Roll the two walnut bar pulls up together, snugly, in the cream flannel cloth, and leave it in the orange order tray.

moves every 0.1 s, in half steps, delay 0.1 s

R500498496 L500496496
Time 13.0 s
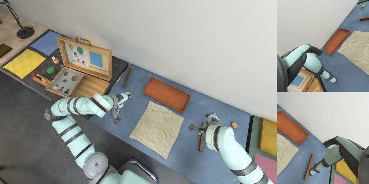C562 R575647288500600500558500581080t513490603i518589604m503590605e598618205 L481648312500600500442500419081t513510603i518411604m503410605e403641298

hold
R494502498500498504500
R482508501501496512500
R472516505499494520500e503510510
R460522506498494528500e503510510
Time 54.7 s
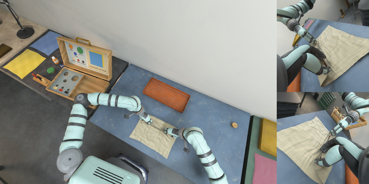C562 R547714284500600500413500549029t513518604i518560605m504560606e595681207 L508714306500600501412499548030t513482604i518440605m503440605e415665324

R470490418 L450490429e466480496
R470490418 L448490427e466484496
R470490422 L450490431e470486496
R475494435 L459492444
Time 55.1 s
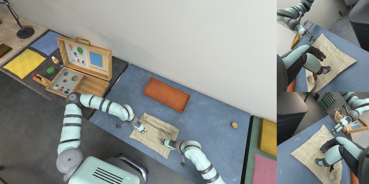C562 R541713269500600501413500549029t513518604i518560605m504560606e598677196 L498712293500600501412500548029t513481604i518440605m503440605e408661323

R481494453 L470494460
R491496474 L485496477
L496498492
hold
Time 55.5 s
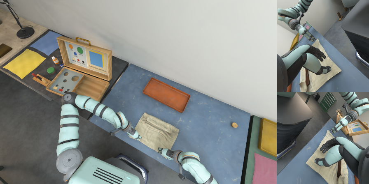C562 R538712258500600500413500549029t513518604i518560605m504560606e598674188 L492711283500600501412499548029t513481604i518440605m503440605e405660322

hold
R501492520 L513494513
R504488544 L532488530
R510484572 L553486551
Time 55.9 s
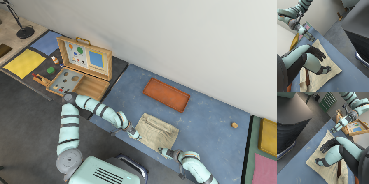C562 R538711262500600500412500548029t513518604i518560605m504560606e598675193 L494711286499600500412499548029t513481604i518440605m503440605e407660323

R515482593 L568484564
R519482599 L572486572
R523486599 L568488576
R529490597 L564492579
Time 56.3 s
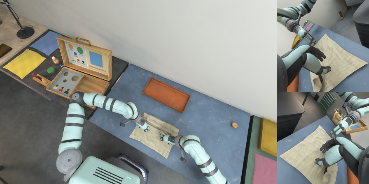C562 R542708282499600499412500548029t513518604i518560605m504560606e595678211 L509708300499600500412499548029t513481604i518440605m503440605e419662324

R533496592 L560496579
R530506578 L548506570502500498500
R525514561 L535516554
R514522531 L517524527
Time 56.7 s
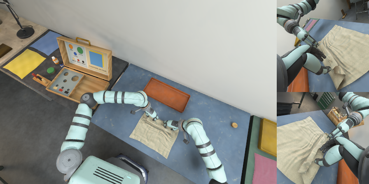C562 R548709299499600499412500548029t513518604i518560605m504560606e591679223 L520709315499600499413500549029t513481604i518440605m503440605e428665324

R500524504 L502524502
R489516481 L489516481e492504500
R482506467 L480506467
R478500461 L478500463
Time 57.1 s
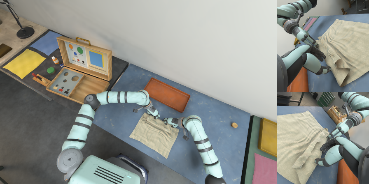C562 R549714302500600500412500548029t513518604i518560605m504560606e590682224 L522714317500600500413500548029t513481604i518440605m503440605e430668324

R478498461 L478498461
R478500463 L478500463
R482504465 L478504465
R484510469 L480510471
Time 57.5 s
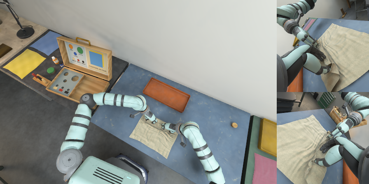C562 R545715294500600500413500549029t513518604i518560605m504560606e592682218 L517715309500600501412500548029t513481604i518440605m503440605e425667324

R486512469 L479514473
R488506457 L470506466
R487496441 L458494456
R484486427 L447484449
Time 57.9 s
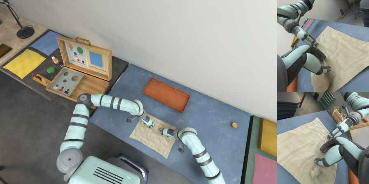C562 R542717286500600500413500549029t513518604i518560605m504560606e594683212 L512717303500600500412500548029t513481604i518440605m503440605e421667324

R486482419 L439480443
R488480417 L437478441
R488482419 L439480443
R488486435 L451482455
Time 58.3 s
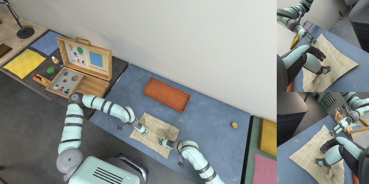C562 R539714269500600501413500549029t513518604i518560605m504560606e597678198 L500714291500600501412500548029t513481604i518440605m503440605e410663324

R491488452 L464486468
R497492476 L481492483
R498496492
hold
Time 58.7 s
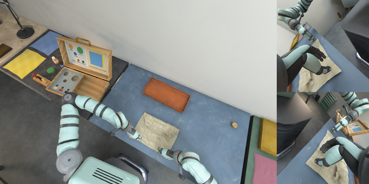C562 R537712259500600500413500549029t513518604i518560605m504560606e598673188 L492711283500600500412500548029t513481604i518440605m503440605e405660322

hold
R500506500 L498508498
R500518500 L498518498e502508502
R500530502 L500528500
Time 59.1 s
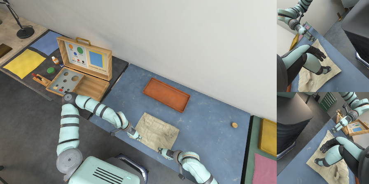C562 R538714259500600500413500548029t513518604i518560605m504560606e598675188 L492713283500600500412500548029t513481604i518440605m503440605e405661323

R500534502 L500536500
R500528500 L498530500
R498518500 L498522498
R498510500 L498514498
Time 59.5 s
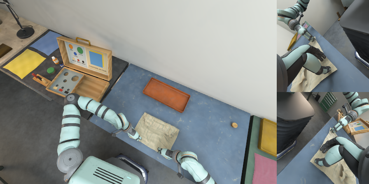C562 R538721259500600500412500548029t513518604i518560605m504560606e598679188 L492720284500600500412500548029t513481604i518440605m503440605e406665323

R498504498 L498508498
R500504498
Lm500499500
hold
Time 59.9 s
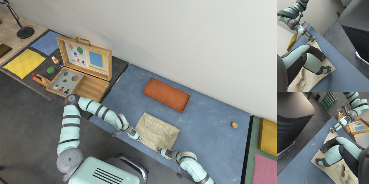C562 R538721259500600500412500548029t512518604i518560605m504560605e597679188 L492721284500600500412500548029t512481604i518440605m503440605e406666323

Rm499501500
Rt500502500i500498500m499498500 Lt500498500i500502500m500502500
R498502500t500504500i500495500m500495500 L502504498t500496500i500504500m500504500
R496502502 L504504498
R494502502t500505500i500495500m500495500 L504504498t500496500i500504500m500504500
R494502500t500504500i500495500m500495500 L504504498t500496500i500504500m500504500
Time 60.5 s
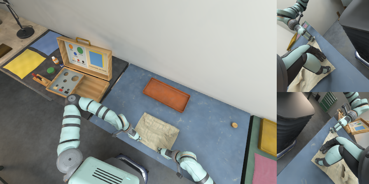C562 R537721260500600500413500548024t512520604i518557605m503557605e597680189 L492721283500600500412500548025t512480604i518442605m503443605e406666323

R494502500t500504500i500495500m500495500 L504504498i500504500m500504500
R494502502t500504500i500495500m500495500 L504504498t500496500i500504500m500504500
R494502502t500504500i500495500m500495500 L504506496t500496500i500504500m500505500
Rt500505500i500495500m500495500 L504506496t500495500i500504500
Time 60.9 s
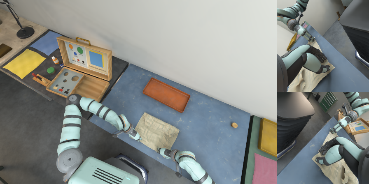C562 R536721260500600500413500548014t512524604i517551605m503551605e597680191 L494721283500600500412500548018t512477604i518447605m503448605e408666323

R496502502t501505500i500495500m500495500 L504506496t501500500i500504500m500505500
R494502502t501505500i500494500m500495500 L504506496i500504500m500505500
R494502502t500505500i500494500m500495500 L504506496i500504500m500505500
Rt500505500i500494499m500495500 L504506498i500504500m500505500
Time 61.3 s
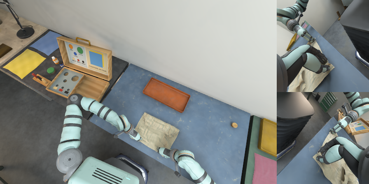C562 R535721261500600500412500548004t513528605i517545606m503545605e597681192 L495721282500600500412499548014t512478605i518452605m503453605e410666324

R498504500t500506500i500494499m500495500 L502506498i500504500m500505500
R498502500t500507499m500494499 L500504498i500504500m500505500
R500496500t501509497i500495498m500497498 L500498500i500504500m500505500
R500490502t502524491i498486494m501492496 L500488502i500505500m500501500
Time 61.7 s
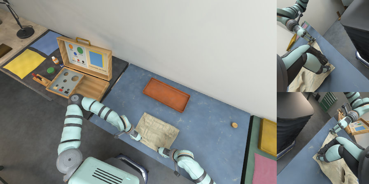C562 R534721261500600500412500548000t513529606i518542605m503542606e597681192 L495721282500600501412499548010t512479605i518456605m503457605e410666324

R500476506t504535482i497478488m501489493 L502472504i500505499m500499500
R500466506t505539478i496476486m501487493 L502462504t500492499m500503499
R500468502i496477486 L502466502t502479494i498511495m501508497
R498478502 L502476500t504467486i497518490m502513494
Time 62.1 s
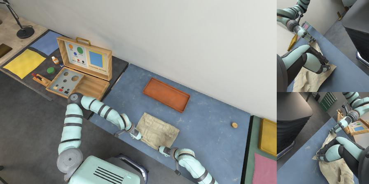C562 R535716263500600500412500548000t512531605i518539605m504540605e598678194 L496716283500600500412500548002t513475604i518461604m503460605e410662324

R498488502 L500488500t504466483i496521488m502512493
Lt505468483i495519488
Lt506468483i495521487
Lm502511493
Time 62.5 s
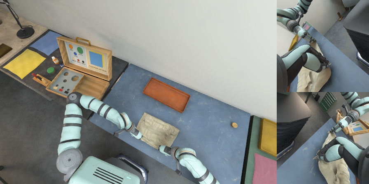C562 R535714263500600500413500548000t512532605i518539604m504540605e598677194 L496714283500600500412500548000t511464602i517466602m503463605e410661324

Lt506474485
hold
R500500498
L500498500
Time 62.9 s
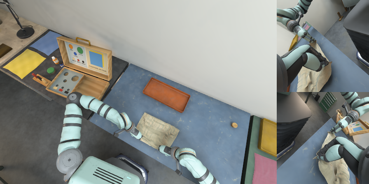C562 R535715263500600500412500548000t512532605i518539604m504540605e598677194 L496714283500600500412500548000t511463602i517466602m503462605e410661323

hold
hold
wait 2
R498486502 L500488500
R502472506 L502476506
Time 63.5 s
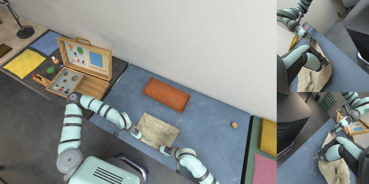C562 R535714263500600500412500548000t512532605i518539604m504540605e598677195 L497714283500600500412500548000t511463602i517466602m503462605e410661323

R507456514 L507458514
R511442523 L511446521
R518436535 L518440535
R524438543 L524440545
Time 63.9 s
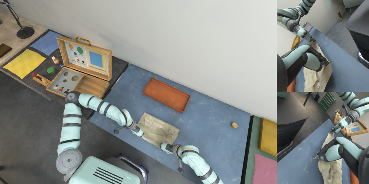C562 R538704267500600500412500548000t512532605i518539604m504540605e598671199 L499704288500600500412500548000t511463602i517466602m503462605e411656323

R529446551 L529448551
R531456556 L531456554
R533466562 L531466560
R536476566 L533476564
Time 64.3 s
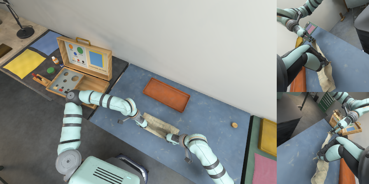C562 R543694278500600500412500548000t512532605i518539604m504540605e597669206 L505695298499600500413500548000t511463602i517466602m503462605e414653323

R536490566 L536490568
R536502566 L536502568
R535518564 L535518564
R533528560 L533530560e542522500
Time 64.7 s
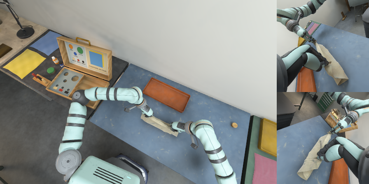C562 R552692293499600499412500548000t512532605i518539604m504540605e594669217 L513692313499600499413500549000t511463602i517466602m503462605e421655324

R529540553 L527540553
R524546545 L522544543
R516544533 L518542531
R511538521 L511538521
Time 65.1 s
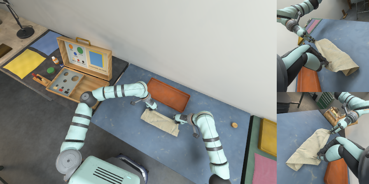C562 R559700305499600499412500548000t512532605i518539604m504540605e590674226 L520701325499600500413500549000t511463602i517466602m503462605e430661323

R507534514 L507534514
R507530510 L505530510
R505528510 L504526508
R504524508 L502524508
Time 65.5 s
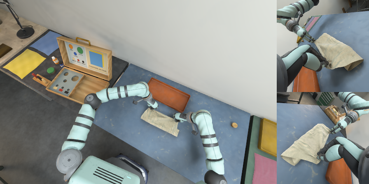C562 R561709309500600500412500548000t512532605i518539604m504540605e587678229 L522709329500600500413500548000t511463602i517466602m503462605e433666323

R502518506 L502518506
R500510504 L500510504
hold
L498498498
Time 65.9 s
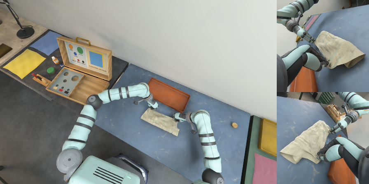C562 R562714311500600500412500548000t512532605i518539604m504540605e586680230 L523714331500600500412500548000t511463602i517466602m503462605e434669323

hold
hold
hold
L500498502
R500498500 L504496508
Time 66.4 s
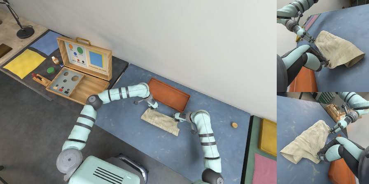C562 R562714311500600500412500548000t512532605i518539604m504540605e586680230 L523714331500600500412500548000t511463602i517466602m503462605e434669323

L505496510
L504498508
R498496500
L498496500
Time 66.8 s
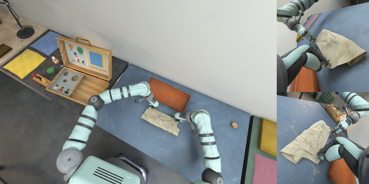C562 R562714312500600500412500548000t512532605i518539604m504540605e586680231 L524714334500600500412500548000t511463602i517466602m503462605e437669322

R498496498
L498496498
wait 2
R498496498t505532483i497483490m500493495 L498496498t505479489i498512493m501507495
R498494498t502507498i500507502m499513502 L498494498t502502502i501490503m500486502
Rt501474501i501535503m499533502 Lt502527505i502463506m500467503
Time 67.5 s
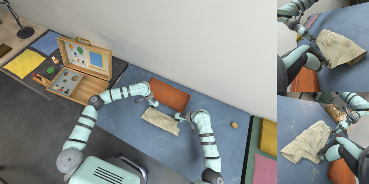C562 R562714312500600500412500548000t512532605i518539604m504540605e586680231 L524714334500600500412500548000t511463602i517466602m503462605e437669322

Rt501462500i500540502m500542501 Lt500543503i501457503m500458500
R498496498t501459499i499535499m500533499 L498496498t502541501i500464501m500466499
R498494498t500477498i499521497m501518498 Lt501525498i499478497m500483498
Rt500492498i499509498m500507498 L498494498t501510498m500492498
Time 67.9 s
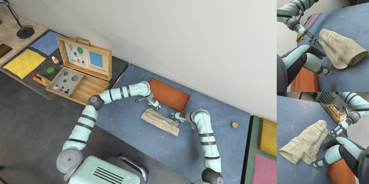C562 R562713312500600500412500548062t512502606i518576608m503578607e586680231 L524713334500600500412500548059t512496606i519426608m503424607e437669322

R498492496500504500500 L498492496500498500500m500496499
R496486492500514500500 L496484492500486500500
R491482488500526500500 L493478486500472498500
R487482485500540504500 L491478480498458498500e464470506
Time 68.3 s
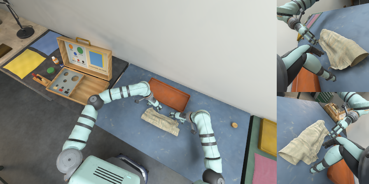C562 R562712311500600500416500555078t513494604i517584606m503585605e588679228 L524711333500600500409500542076t513506604i518419607m503416605e433667323

R483486483500552506500 L491482476494446498500
R481490483498558506500 L493488474494440498500
R481494485498558508500 L495494474494440496500
R483496487498556508500 L495496474492440496500
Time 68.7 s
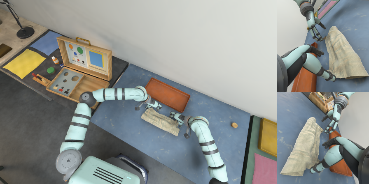C562 R558709308496600500445498583078t513494604i517585606m503585605e593677219 L523709328502600497400502501077t513506604i518419607m503416605e425657324

R481496487498556508500 L495496474492440496500
R481494485498558508500 L495494474492438496500
R481496485498558508500 L495494474492438496500
R481496485498558508500 L497494474492438496500
